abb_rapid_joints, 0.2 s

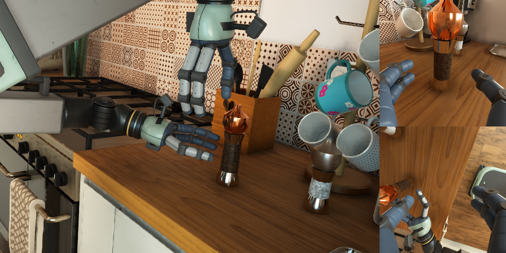R joints -1 119 204 1 -111 164, 629 -152 1119, 14 2 -99, -94 -30 -13, 92, tips 0 -55 146, 12 54 146, -12 54 147. L joints -2 86 133 80 -47 4, 757 -37 982, 64 -75 -17, -76 -65 0, 91, tips 0 55 146, 12 -54 146, -12 -54 146. Torso joints 549. Camera 187 -589 1225, 66 71 -25, 75 -65 11
T_ROB_R: MoveAbsJ [-1.5,119.0,203.9,0.9,-111.2,164.3], vmax, fine, tool0;
T_ROB_R: g_MoveTo 91.9;
T_ROB_R: Set_thumb [0.0,-55.2,145.6];
T_ROB_R: Set_index [11.5,53.8,146.4];
T_ROB_R: Set_middle [-11.5,53.7,146.8];
T_ROB_L: MoveAbsJ [-2.5,86.5,133.4,79.6,-47.4,4.4], vmax, fine, tool0;
T_ROB_L: g_MoveTo 91.4;
T_ROB_L: Set_thumb [0.0,54.9,145.7];
T_ROB_L: Set_index [11.5,-53.5,146.5];
T_ROB_L: Set_middle [-11.5,-53.6,146.4];
Set_torso [549.4];

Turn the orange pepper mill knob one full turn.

T_ROB_R: g_MoveTo 92.5;
T_ROB_R: Set_thumb [0.0,-54.8,145.2];
T_ROB_R: Set_index [11.5,54.2,146.4];
T_ROB_R: Set_middle [-11.5,54.1,146.8];
T_ROB_L: MoveAbsJ [0.6,87.7,109.8,78.9,-50.6,5.3], vmax, fine, tool0;
T_ROB_L: g_MoveTo 91.9;
T_ROB_L: Set_thumb [0.0,54.9,145.6];
T_ROB_L: Set_index [11.5,-53.6,146.4];
T_ROB_L: Set_middle [-11.5,-53.7,146.4];
